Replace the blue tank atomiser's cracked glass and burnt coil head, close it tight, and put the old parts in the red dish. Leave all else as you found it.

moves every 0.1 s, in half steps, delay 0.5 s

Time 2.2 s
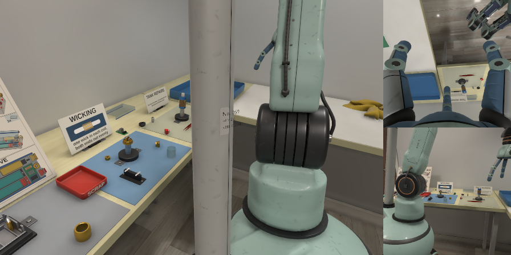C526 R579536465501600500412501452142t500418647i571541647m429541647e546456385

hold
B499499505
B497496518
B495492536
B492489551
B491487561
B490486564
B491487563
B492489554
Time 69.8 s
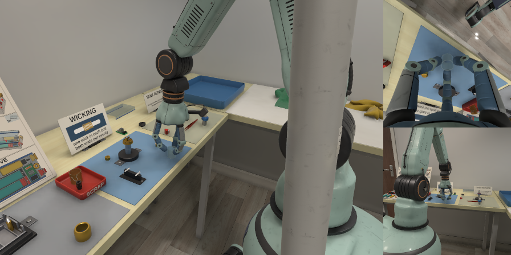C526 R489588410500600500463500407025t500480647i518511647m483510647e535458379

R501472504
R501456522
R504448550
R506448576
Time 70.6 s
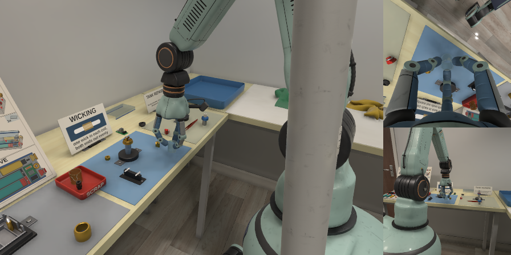C526 R489583412500600500463500407023t500479646i517510646m484509646e538457377

R507472598m512493494
R507476598
R507480598
R507484598
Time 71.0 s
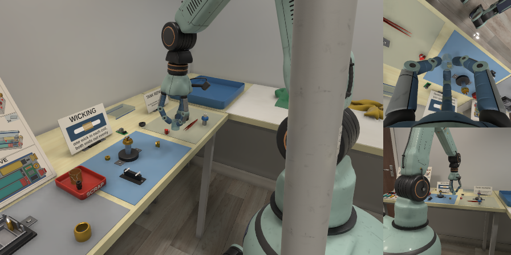C526 R490572430500600500462499407023t500480646i517510646m484509646e538457380

R507486600
R507494596
R507508584
R506520562
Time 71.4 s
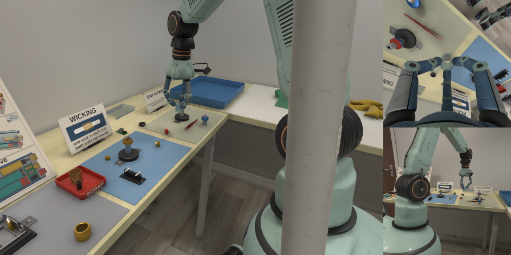C526 R492566452500600499462499407022t500480646i517510645m484509646e535461389

R503532532
R500536510t500508497i490495496m510494495
R500532502t500506498i492496497m508495497
R500522500
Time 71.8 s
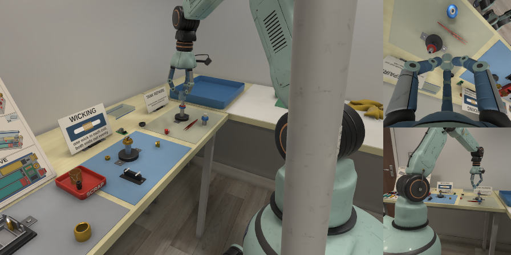C526 R494563473500600499462499407022t500480646i517510645m484509646e532469402

Rm508495496
Rm509495496
hold
hold
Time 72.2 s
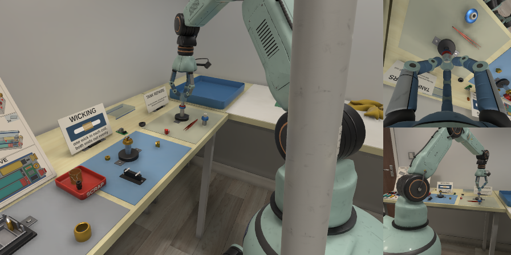C526 R495569482500600499462500407023t500480646i517510645m484509646e530475409

R498502500
R496504501
R498506500t500507497i492494496m510495495
R500504500t500508497i491494496
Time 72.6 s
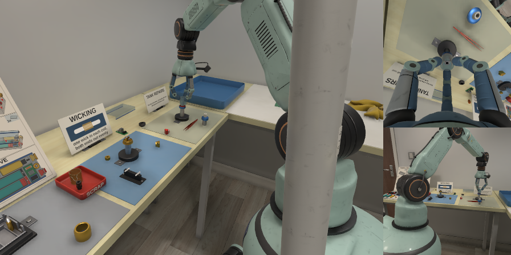C526 R495572482500600500462500407023t500480646i517511646m484509646e530476410

R500504500
R500506500
R500506498
R500504500
R500502500
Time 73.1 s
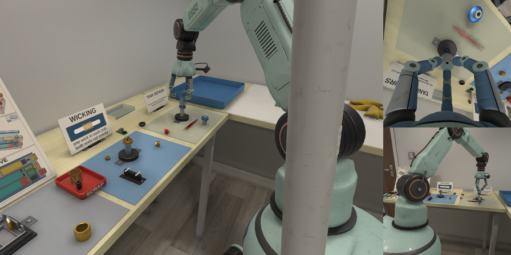C526 R494573482500600500462500407023t500480646i517510646m484509646e529476410

hold
Rt500509496i489494495m511493494
Ri488493494m512492494
Rt500507497i491495496m509494496
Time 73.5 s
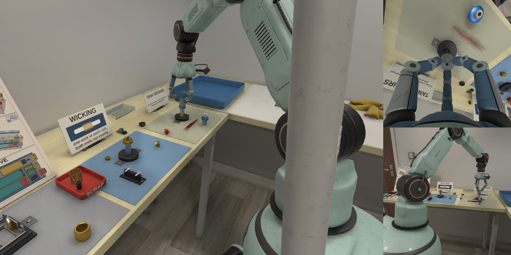C526 R494574482500600500462500407023t500480646i518510646m484509646e529476410

Rt500502499i497498499m503498499
Rt500499500i501500500m499501500
Rt500497500i503502500m497502500
Rt500495500i505503500m496503500
Rt500492500i507504500m492505500
Rt500494500i505503500m493504500
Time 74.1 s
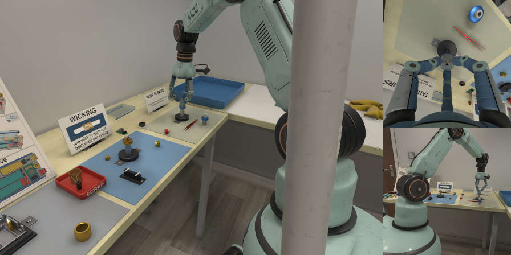C526 R494574482500600500462500407023t500480646i517510646m484509646e529476410

hold
hold
hold
R500496500i500500501
R500480500
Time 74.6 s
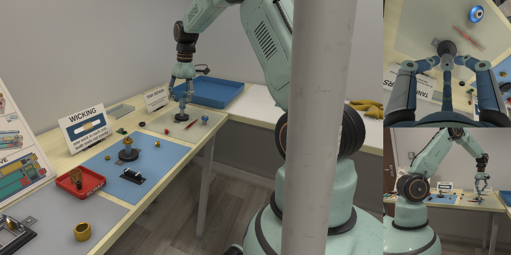C526 R494574482500600500462500407033t500474646i522513646m480512646e529476410

R504462497
R526458486500496500500
R553466474500492500500
R575494462500490500500
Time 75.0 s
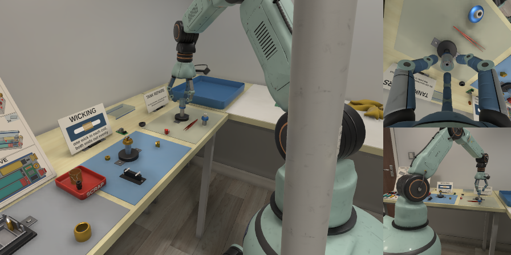C526 R494574482500600500462500407042t500471646i525514646m475515646e529476410

R583524459500488500500
R575540462500490500500
R556542471500492500500
R534538483
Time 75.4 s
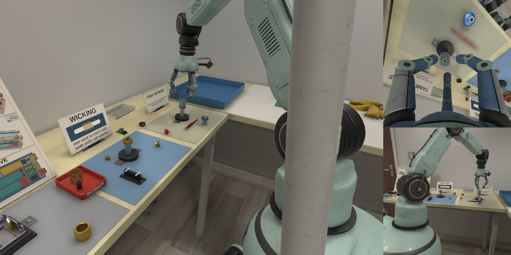C526 R498567480500600500464500407042t500471646i525514647m475515646e531473407

R515530494500498498500
R504516499
hold
hold
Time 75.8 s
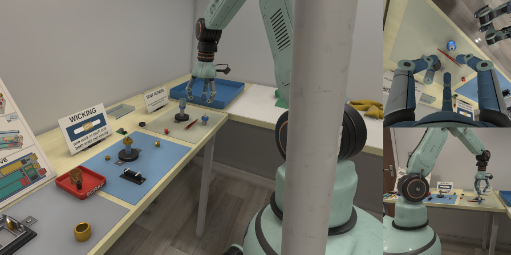C526 R516573471499600500472500404042t500471646i525514647m475515646e539465400

R500512500
R502526502
R500536502
R500538500
